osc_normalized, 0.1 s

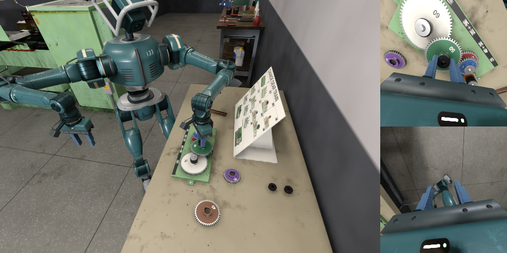R 310 -330 111, 0 0 -100, -52 -85 0, 50. L 516 127 84, 0 -1 -100, -99 12 0, 28. Base. Camera 1025 -161 687, -68 32 -66, 44 90 -3

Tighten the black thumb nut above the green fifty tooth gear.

[0.000, 0.000, 0.000, 0.000, 0.000, 0.000, 0.08, -0.004, -0.001, 0.000, 0.003, -0.007, -0.354, 1.00, 0.000, 0.000, 0.000]
